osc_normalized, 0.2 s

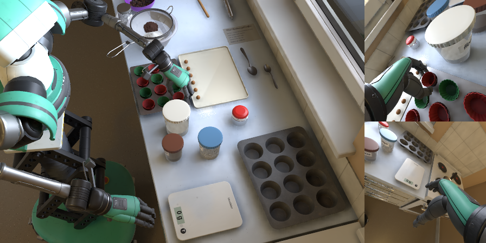R 298 -435 193, 0 0 -100, 100 0 0, 96, tips 15 -12 123, 21 106 124, 4 106 125, -13 107 122, -28 104 102. L 485 111 42, 0 0 -100, -87 50 0, 39, tips 15 -19 124, 24 -73 125, 6 -73 125, -10 -40 65, -22 -39 58. Base. Camera 421 -931 1338, 4 58 -82, 99 -10 -2

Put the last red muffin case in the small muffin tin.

[0.000, 0.000, 0.000, 0.000, 0.000, 0.000, -1.00, 0.000, 0.000, 0.000, 0.000, 0.000, 0.000, 0.000, 0.000, 0.000, 0.000, 0.000, 0.000, 0.000, 0.000, 0.000, -0.002, -0.001, -0.018, 0.000, 0.000, 0.000, 0.04, 0.000, 0.034, 0.000, 0.005, -0.039, 0.000, 0.000, -0.040, 0.000, 0.000, 0.000, 0.000, 0.000, 0.000, 0.000, 0.000, 0.000, 0.000]
